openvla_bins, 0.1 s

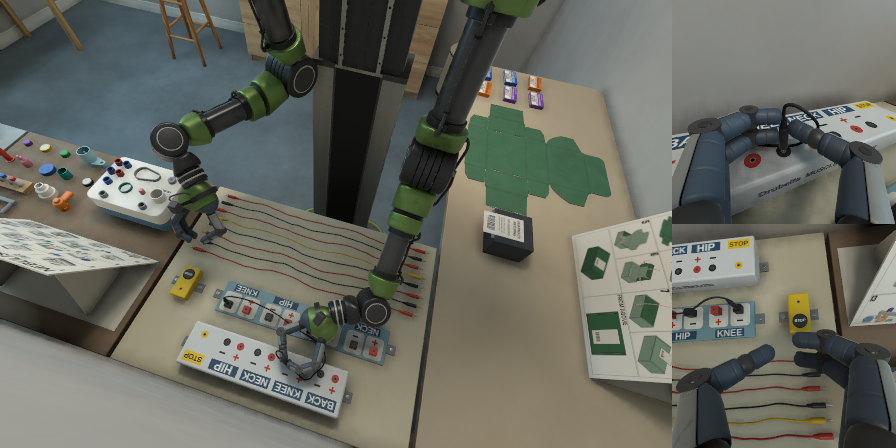R -336 43 752, -20 90 39, -96 -26 10, 17, tips 0 -18 129, 12 16 131, -12 17 131. L -110 306 670, -64 67 -37, -77 -55 33, 6, tips 0 12 130, 12 -10 131, -12 -11 131. Base. Camera 810, 6 -52 -85

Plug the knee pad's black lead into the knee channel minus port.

128 128 128 128 128 128 34 128 128 128 128 128 128 128 128 128 129 128 128 129 122 118 0 128 124 126 128 127 127 128 128 127 128 128 128
